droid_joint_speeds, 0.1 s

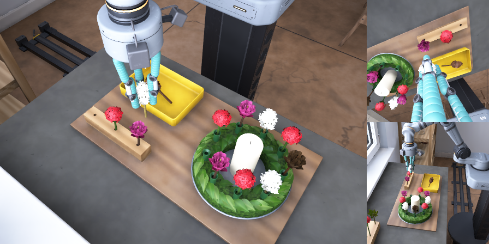R joints -1 -15 25 93 -20 74 -25, 575 111 198, -1 1 -100, 35 -94 -1, 26. Torso joints 746. Camera 868 420 681, -48 -34 -81, -59 81 1

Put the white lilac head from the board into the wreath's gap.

[-0.33, -0.13, 0.10, -0.06, 0.00, -0.05, 0.31, 0.82, 0.000]
